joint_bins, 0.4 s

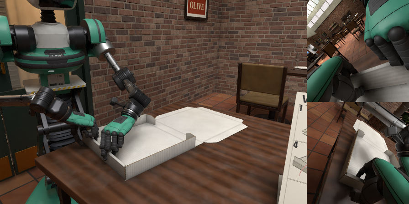R joints 53 25 -53 82 83 -68 -50, 498 1 808, -5 11 -99, 5 99 11, 21, tips 15 23 124, 15 74 125, 6 44 74, -10 40 66, -22 39 60. L joints 51 13 -32 59 74 -56 -58, 637 25 807, 15 -28 -95, -41 86 -32, 9, tips 15 -30 123, 15 -63 125, 7 -45 63, -10 -43 56, -22 -42 51. Torso joints 239. Base. Camera 1228 -199 1182, -79 53 -30, 56 83 0

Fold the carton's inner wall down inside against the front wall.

141 122 106 146 84 116 184 53 128 128 128 128 126 128 128 128 128 128 128 128 128 128 128 128 128 128 128 128 128 128 0 128 128 128 128 128 128 128 128 128 128 128 128 128 128 128 128 128 128 128
